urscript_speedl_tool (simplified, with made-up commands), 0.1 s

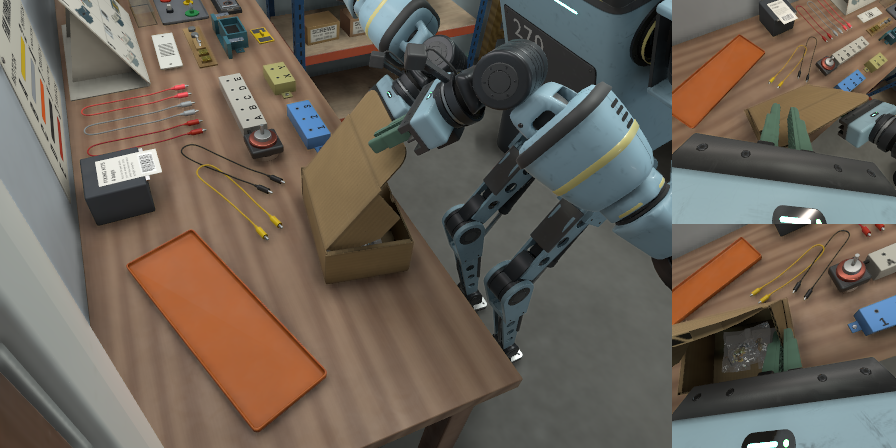R 47 595 770, -69 70 -17, -23 1 97, 2. L 75 463 602, -65 70 30, 41 0 91, 12. Base. Camera 729, 1 73 68, 100 -2 0

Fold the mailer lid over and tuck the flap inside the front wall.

right: speedl(in_tool([0.000, 0.000, 0.000, 0.00, 0.00, 0.00]), a=5)
right: rq_move(254)
left: speedl(in_tool([0.090, 0.166, 0.100, -0.48, 0.01, 0.41]), a=5)
left: rq_move(226)
set_base([0.000, 0.000, 0.00])
